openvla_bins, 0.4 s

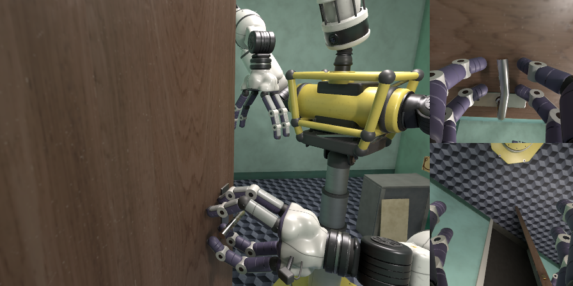R 181 -63 1127, 1 96 27, 67 20 -72, 202, tips 29 -117 235, 29 116 235, -29 116 235, -29 -116 235. L 16 191 653, -89 -11 44, -3 -95 -30, 55, tips 29 41 234, 29 -40 234, -29 -41 234, -29 41 234. Camera 1377, -1 -96 -27

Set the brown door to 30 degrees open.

128 128 128 128 128 128 255 128 128 128 128 128 128 128 128 128 128 128 128 133 129 126 128 128 128 71 128 128 128 128 128 128 128 128 128 128 128 128
